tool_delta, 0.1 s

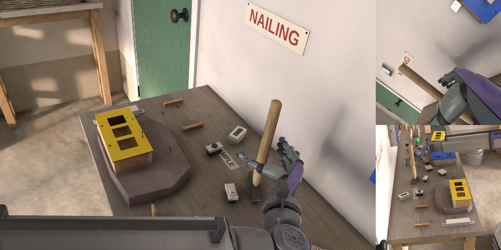R 185 447 493, -44 0 90, 90 0 44, 93, tips 16 -12 122, 21 98 121, 4 99 123, -12 99 119, -32 96 101. Base. Camera 601, 2 62 79, 100 -3 0

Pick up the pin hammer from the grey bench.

R489501522t500500500i500500500m501500500l500500500 B500500500
